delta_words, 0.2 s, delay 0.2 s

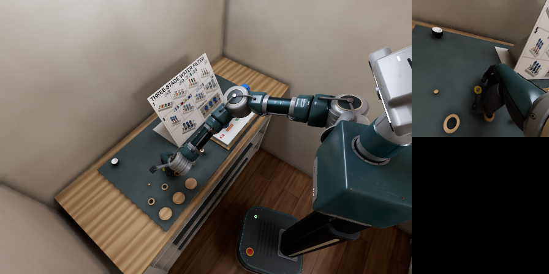R -197 924 454, -22 97 -10, -39 0 92, 19, tips 17 23 106, 17 71 108, 6 44 74, -10 40 66, -22 39 59. Base. Camera 954, 0 82 57, 100 0 0

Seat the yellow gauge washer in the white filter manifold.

R right 1 down 16 away 1 tipaway 0 open 1t500500500m500500500r500500500l500500500 B500500500
